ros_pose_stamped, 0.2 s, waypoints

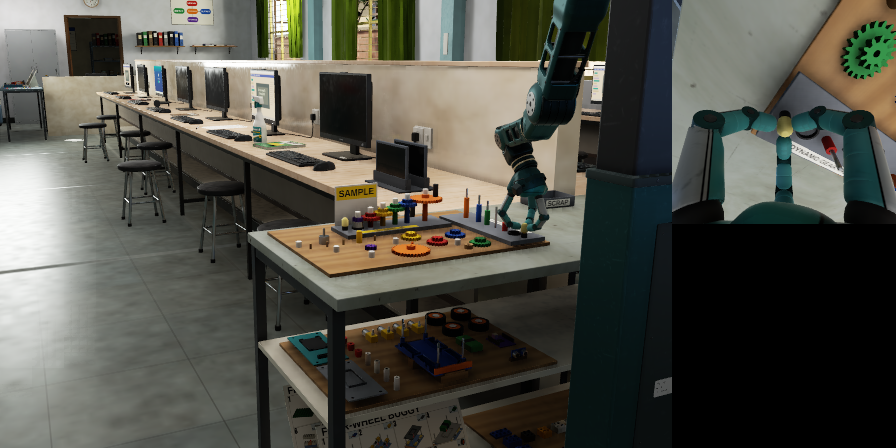R 389 -133 813, 0 0 -100, 100 10 0, 20, tips 0 -18 136, 16 9 136, -16 9 136. Base. Camera -960 968 1241, 89 -38 -24, -40 -92 0
pose: {position: {x: 0.3892, y: -0.1333, z: 0.8134}, orientation: {x: -0.671, y: -0.741, z: 0.002, w: 0.001}}
gripper: {position: 0.0204}
thumb: {thumb_x: 0.0000, thumb_y: -0.0184, thumb_z: 0.1357}
index: {index_x: 0.0161, index_y: 0.0093, index_z: 0.1357}
middle: {middle_x: -0.0161, middle_y: 0.0093, middle_z: 0.1362}
base: {forward: 0.0000, left: 0.0000, turn_left: 0.000}

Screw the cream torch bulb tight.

pose: {position: {x: 0.3889, y: -0.1323, z: 0.8130}, orientation: {x: -0.518, y: -0.856, z: -0.002, w: 0.000}}
gripper: {position: 0.0208}
thumb: {thumb_x: 0.0000, thumb_y: -0.0186, thumb_z: 0.1357}
index: {index_x: 0.0164, index_y: 0.0093, index_z: 0.1358}
middle: {middle_x: -0.0158, middle_y: 0.0089, middle_z: 0.1361}
